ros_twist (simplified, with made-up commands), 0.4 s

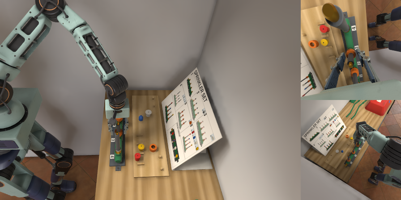R 459 22 91, 0 0 -100, -100 -10 0, 46. Base. Camera 507 -563 912, 10 69 -72, 100 -6 8

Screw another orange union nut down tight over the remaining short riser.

twist: {linear: {x: 0.000, y: 0.001, z: 0.001}, angular: {x: -0.01, y: 0.00, z: 2.13}}
gripper: {position: 0.046}
cmd_vel: {linear: {x: 0.000, y: 0.000}, angular: {z: 0.000}}
